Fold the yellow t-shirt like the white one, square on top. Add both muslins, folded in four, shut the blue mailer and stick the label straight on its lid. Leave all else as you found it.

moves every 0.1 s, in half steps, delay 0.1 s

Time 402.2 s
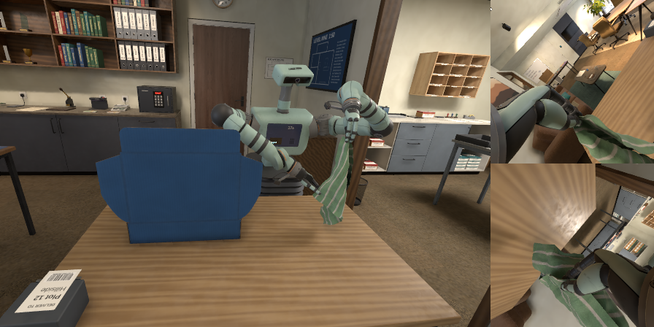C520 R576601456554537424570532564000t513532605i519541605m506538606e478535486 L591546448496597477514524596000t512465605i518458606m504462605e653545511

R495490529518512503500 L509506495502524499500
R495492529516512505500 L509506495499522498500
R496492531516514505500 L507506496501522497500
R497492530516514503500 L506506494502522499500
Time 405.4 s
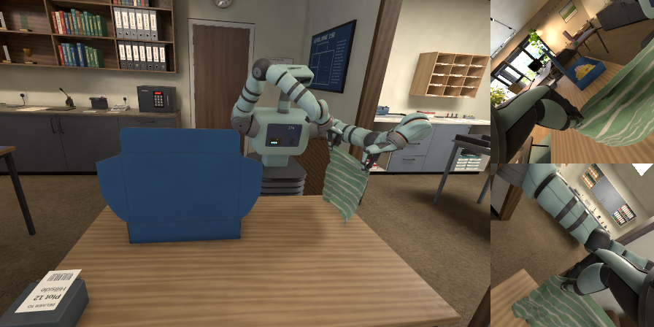C520 R600569500510599502597490522000t513532605i519541605m506537605e517491519 L608571443485598508598514514000t511465605i518459605m504461606e646560506

hold
hold
hold
L498498501
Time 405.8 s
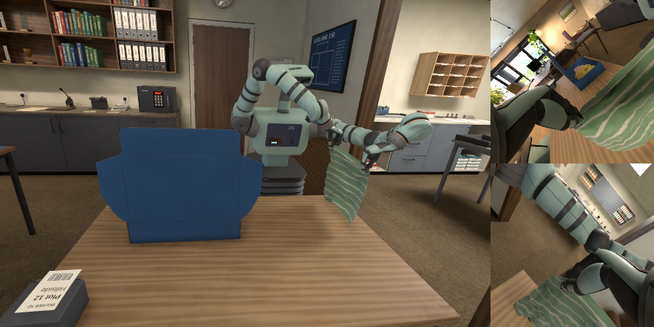C520 R600569500510599503597489522000t513532605i519541605m506537605e517491519 L608570443485599509598514514000t511465605i518459605m504461606e646559506

hold
hold
hold
hold
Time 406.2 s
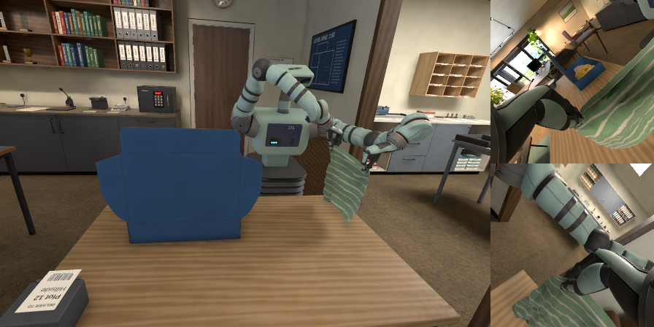C520 R600569500510599503597489522000t513532605i519541605m506537605e517491519 L608571443485599509598514514000t511465605i518459605m504461606e646559506

hold
hold
hold
hold
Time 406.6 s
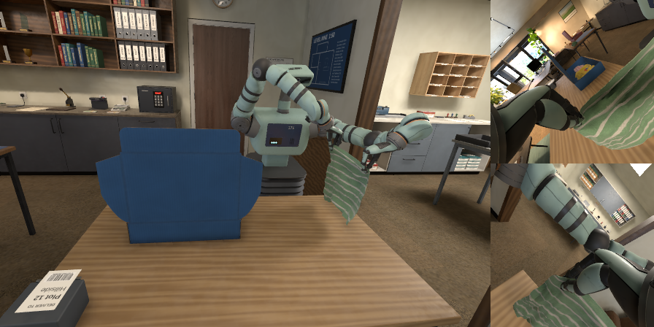C520 R600569500510599503597489522000t513532605i519541605m506537605e517491519 L608571443485599509598514514000t511465605i518459605m504461606e646559506

hold
hold
R509508508498504501500 L508506506
R520518510498508501500 L520518508498502501500
R525522511500508500500 L524522509
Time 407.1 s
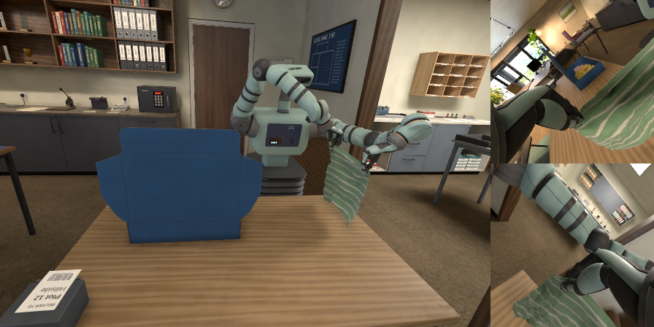C520 R601570501510599502597490521000t513532605i519541605m506537605e518492519 L609571443485599509598514514000t511465605i518459605m504461606e647560506

R522522510499506498500 L522520510
R506524506 L508522506499500496500
R491528503499502496500 L492526503498500494500
R484528501500502494500 L483528499498500494500
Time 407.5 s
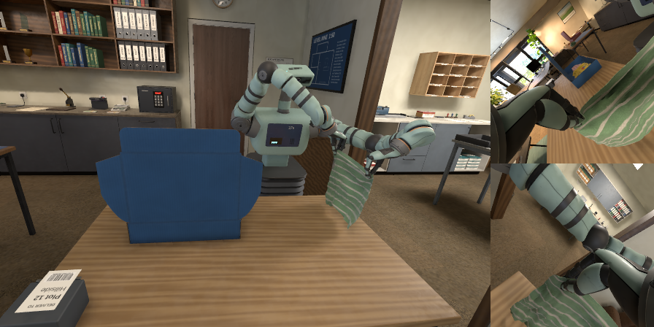C520 R606575502510599502598490517000t513532605i519541605m506537605e522494518 L614577445485599508598514513000t511465605i518459605m504461606e650564508

R482528502 L481528500498498494500
R473532501501500496500 L475530500
R464536499 L468534498499500496500
R457538497499500498500 L461536496499500496500
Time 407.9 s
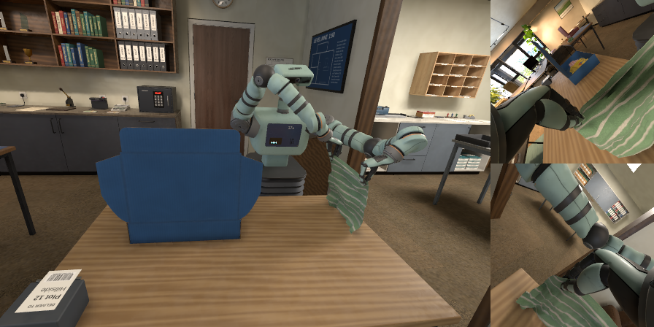C520 R602582501514599502598486516000t513532605i519541605m506537605e517498510 L610584444489599507599510513000t511465605i518459605m504461606e649568508

R455538498499500498500 L459536497
R455538498499500498500 L459536497497500497500
R458538499499500498500 L461536496
R458538499499500498500 L461534496497498497500
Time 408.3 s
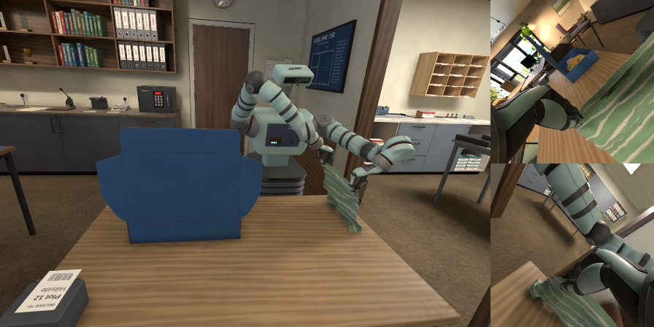C520 R594591500516599503597484516000t513532605i519541605m506537605e508505501 L602593443491599506599508512000t511465605i518459605m504461606e645574507

R457538497499500498500 L461536498499498496500e470528493
R457538497499500498500 L460536499499500496500
R458538499499500498500 L459534497
R458538499499500498500 L461534496497500497500
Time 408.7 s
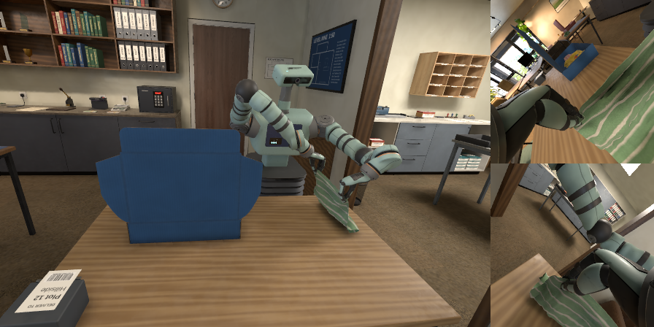C520 R585599499518598503597482516000t513532605i519541605m506537605e499513494 L594601442493600506599506513000t511465605i518459605m504461606e640580506

R458538499499500498500 L461536498
R458538499499498498500 L461536498499500496500
R457536497501500497500 L461534496
R453530499501500496500 L459528497497500497500
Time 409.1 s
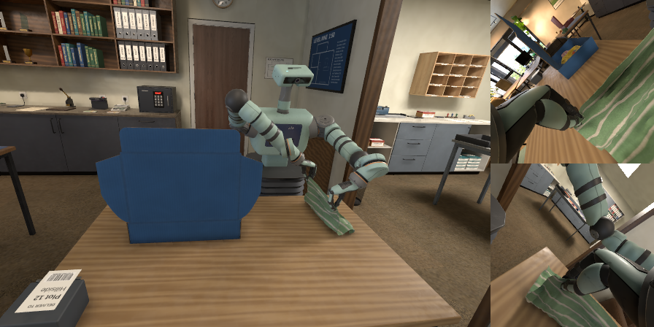C520 R577608498520598503597480516000t513532605i519541605m506537605e490523489 L585610441496600505599504513000t511465605i518459605m504461606e634584506

R451526497501500496500 L457524497
R451524497501500496500 L454520496496500499500
R451522499501500496500 L454520496495500497500
R451522497501500496500 L454520496
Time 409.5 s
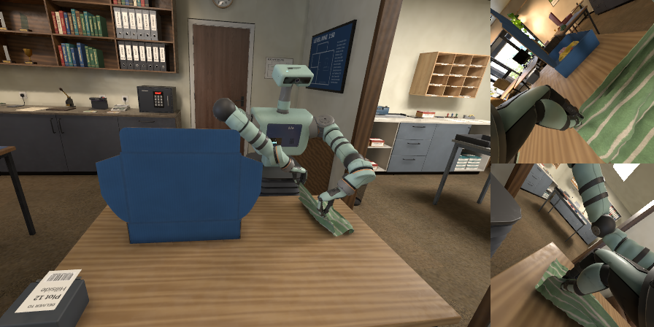C520 R567614497523597504596476516000t513532605i519541605m506537605e478532487 L576616440497600503599503512000t511465605i518459605m504461606e628586504

R449522498499500496500 L454520496497500499500
R449522498498500494500 L455520498497500499500
R451522497500498494500 L457520497495500497500
R451524497501498496500 L456520495495500497500
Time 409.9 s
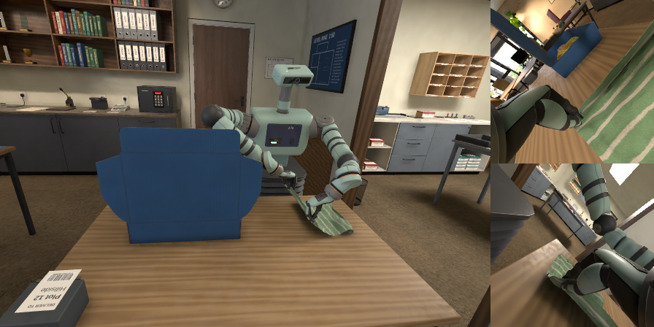C520 R556620495527596504595472515000t513532605i519541605m506537605e466539489 L566622438499600502599501513000t511465605i518459605m504461606e620587503

R453522499501500496500 L457518497
R458514499 L461512498497500499500
R461508498499500498500 L465506497
R464506499499500498500 L468504498
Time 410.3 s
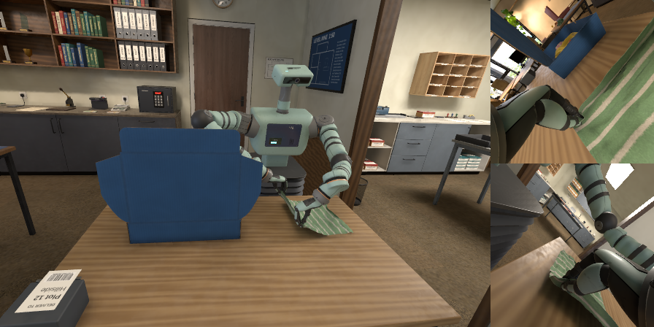C520 R547624494531595505594469516000t513532605i519541605m506537605e456543493 L556626437500600500599500513000t511465605i518459605m504461606e612586503

R466504501 L468502498
R466504501501500497500 L468502498
R464504499 L468502498
R464504499 L468502498
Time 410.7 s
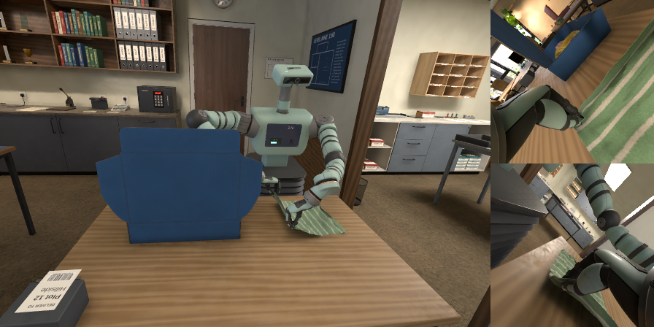C520 R539626493533594505593467515000t513532605i519541605m506537605e450544497 L548628436500600500599500513000t511465605i518459605m504461606e604583502

R468504500499500498500 L472502499
R480502502 L485498501
L497496503
hold
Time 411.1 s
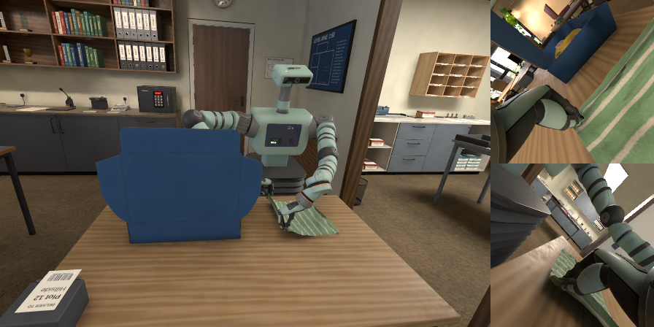C520 R532627492534594505593465515000t513532605i519541605m506537605e445545501 L542629435501600500599499513000t511465605i518459605m504461606e595578501

hold
hold
Re498506501
Re486518509
